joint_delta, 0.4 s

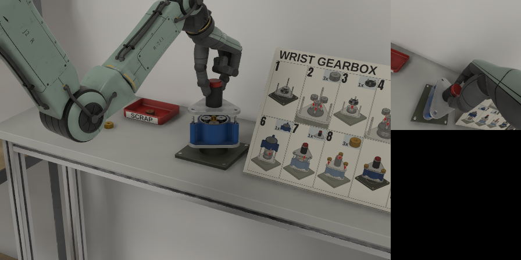R joints -1 23 101 -2 -87 4, 701 26 176, -1 1 -100, 100 -5 -1, 19, tips 19 30 148, 20 83 150, 8 54 76, -14 52 68. Torso joints 692. Camera -399 -909 708, 68 61 -41, 67 -74 0

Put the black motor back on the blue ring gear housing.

R499489513497510506485t502517496i502482495m500500500r500500499
